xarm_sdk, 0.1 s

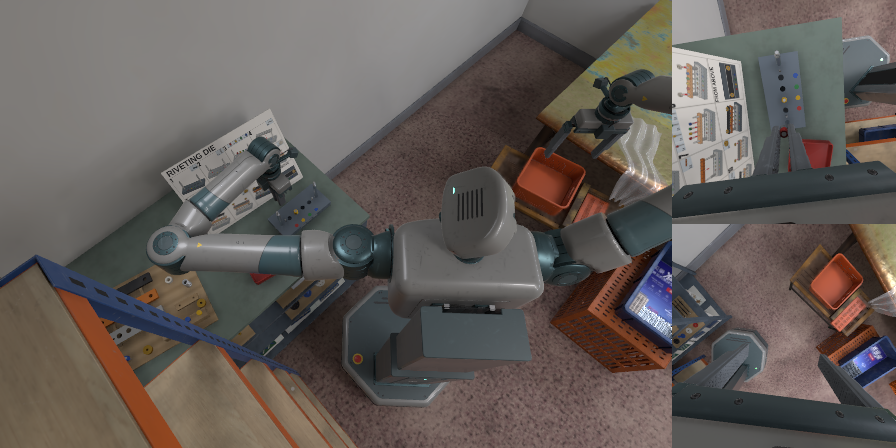R 452 -414 313, 0 0 -100, 0 -100 0, 128. L 349 487 175, 0 0 -100, -70 -71 0, 15. Base. Camera -231 247 1253, 42 4 -91, 4 -100 -3
right.set_servo_cartesian([452.4, -414.3, 313.5, 180.0, 0.1, 0.0])
right.set_gripper_position(850)
left.set_servo_cartesian([349.3, 486.7, 175.3, 180.0, 0.2, -44.7])
left.set_gripper_position(96)
base.move(0.0, 0.0, 0.0)

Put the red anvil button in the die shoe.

right.set_servo_cartesian([451.9, -414.2, 313.6, 180.1, 0.1, 0.0])
left.set_servo_cartesian([352.0, 474.0, 166.3, 179.7, -0.2, -44.8])
left.set_gripper_position(0)
